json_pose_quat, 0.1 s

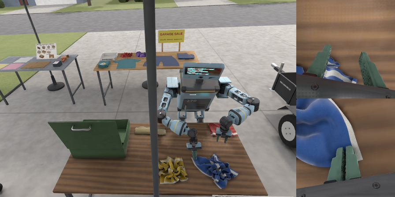R 632 -85 17, 50 9 -86, 9 -99 -5, 4. L 534 139 110, 0 1 -100, 27 96 1, 50. Base. Camera 1601 -368 1265, -83 -6 -56, -5 100 -5
{"right": {"position": [0.632, -0.085, 0.017], "rotation": [0.035, -0.964, -0.040, -0.259], "gripper": 0.004}, "left": {"position": [0.534, 0.139, 0.110], "rotation": [0.000, -0.136, -0.991, -0.004], "gripper": 0.050}, "base": [0.000, 0.000, 0.000]}

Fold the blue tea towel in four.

{"right": {"position": [0.611, -0.100, 0.013], "rotation": [0.034, -0.966, -0.040, -0.255], "gripper": 0.007}, "left": {"position": [0.534, 0.138, 0.110]}}
